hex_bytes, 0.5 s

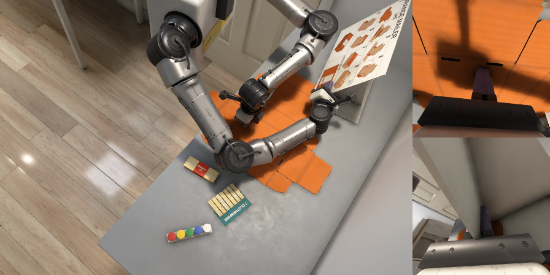R 500 962 733, 41 12 91, 76 51 -41, 3. L 201 1018 605, 2 100 0, 64 -2 77, 0. Base. Camera 1893, 5 88 47, 100 -6 0

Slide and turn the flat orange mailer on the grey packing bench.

7F67AF79884F82881AFFF7A184E7147B97D9800F25800800800
